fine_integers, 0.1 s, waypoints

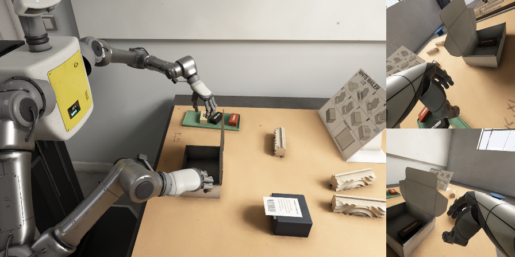R 554 -205 172, 14 50 -85, 94 19 27, 43, tips 14 22 134, 25 80 136, 7 80 135, -11 81 131. L 546 313 128, 0 0 -100, -81 58 0, 54, tips 13 -15 134, 25 -85 136, 6 -86 136, -11 -87 131. Base. Camera 617 -813 805, -8 82 -56, 100 9 -2
55401,-20475,17231,-17258,-22666,-7453,4252,1381,2151,13394,2471,8046,13561,667,8000,13517,-1138,8103,13093,54600,31348,12798,14336,-27920,53,5402,1284,-1535,13356,2501,-8548,13559,641,-8566,13557,-1140,-8650,13131,0,0,0

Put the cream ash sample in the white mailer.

55403,-20475,17218,-17124,-22831,-7487,4274,1367,2134,13393,2471,8062,13563,664,7988,13581,-1136,8035,13089,54456,38799,12497,18977,-25040,-9,5397,1312,-1521,13359,2500,-8514,13560,639,-8569,13553,-1138,-8664,13133,58,0,1
